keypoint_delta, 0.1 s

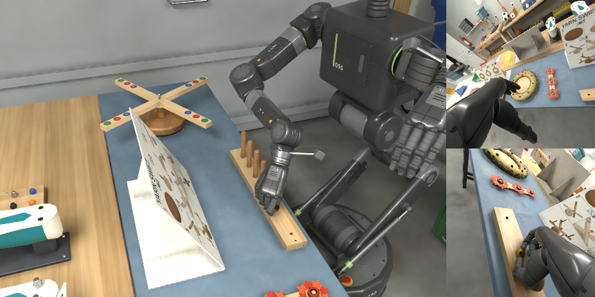R 148 835 878, 0 100 -1, -45 0 -89, 8, tips 17 30 106, 18 63 107, 6 43 69, -10 40 61, -21 40 55. L 362 468 651, -1 100 0, 70 0 71, 96, tips 15 12 123, 21 -106 124, 4 -106 125, -13 -107 122, -28 -104 102. Base. Camera 852, 0 58 82, 100 0 0

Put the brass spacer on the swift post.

R500499501497501493504501507t501505498i501493498m500500498r500500498l500500499 L500500500 B500500500
